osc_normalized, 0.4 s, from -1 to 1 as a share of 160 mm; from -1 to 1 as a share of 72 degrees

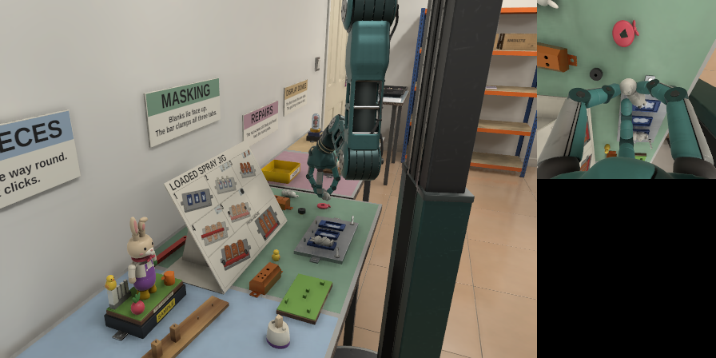R 147 -261 93, -3 -2 -100, -76 65 1, 22, tips 0 -18 151, 21 12 152, -14 8 151. Base. Camera 206 961 601, 9 -93 -36, -100 -10 0

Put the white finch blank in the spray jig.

[0.000, 0.000, 0.000, 0.000, 0.000, 0.000, 0.90, 0.000, 0.000, 0.000, 0.006, 0.000, 0.000, 0.000, 0.000, 0.000, -0.174, -0.006, 0.063]
